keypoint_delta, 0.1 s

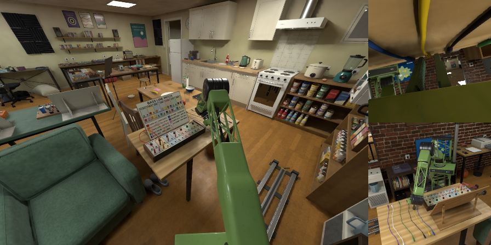R 291 681 849, 56 57 -60, 73 -1 68, 22. Base. Head -2 35. Camera 1493, 0 57 82, 100 0 0

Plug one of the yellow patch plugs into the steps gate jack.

R500502501501502503495502497 B500500500 E499500
